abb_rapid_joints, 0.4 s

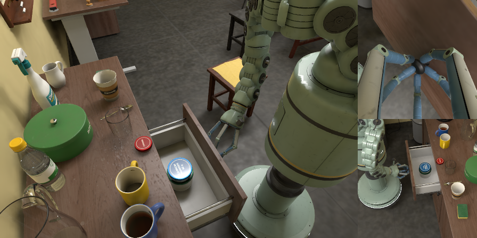R joints -4 32 36 25 46 15 -82, 312 98 89, 18 73 -66, 82 -48 -30, 27, tips 0 -19 190, 17 -6 191, 11 15 191, -13 18 191, -9 -3 186. Torso joints 172. Camera 238 599 851, 28 -61 -74, -92 -38 -4
MoveAbsJ [-4.4,32.0,36.4,24.7,45.7,14.8,-81.6], vmax, fine, tool0;
g_MoveTo 27.3;
Set_thumb [0.0,-19.4,190.2];
Set_index [17.2,-5.6,190.6];
Set_middle [10.6,14.6,190.7];
Set_ring [-13.0,17.8,191.1];
Set_little [-9.1,-3.0,186.3];
Set_torso [172.3];

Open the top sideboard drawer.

MoveAbsJ [3.1,32.3,36.7,24.7,38.1,14.4,-82.1], vmax, fine, tool0;
g_MoveTo 28.0;
Set_thumb [0.0,11.1,175.5];
Set_index [-23.5,7.3,167.6];
Set_middle [-14.1,-20.0,166.9];
Set_ring [14.9,-19.9,166.4];
Set_little [22.2,6.8,168.2];
